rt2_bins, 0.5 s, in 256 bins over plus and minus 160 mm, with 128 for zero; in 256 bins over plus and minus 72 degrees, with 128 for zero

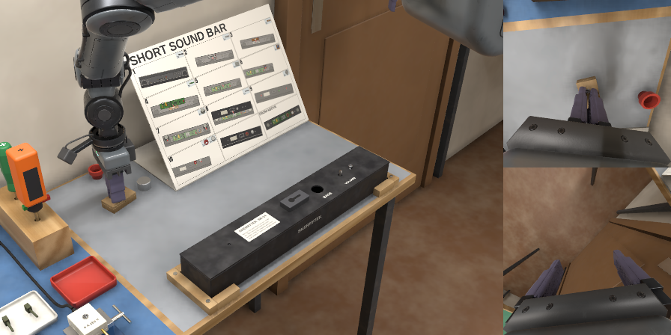R 580 -330 237, 0 0 -100, 36 93 0, 94. L 427 510 31, 0 1 -100, 100 3 0, 9. Base. Camera -614 724 835, 73 -37 -58, -45 -89 0

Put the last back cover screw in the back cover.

0 128 128 128 128 128 128 0 128 128 137 128 128 128 255 128 128 128
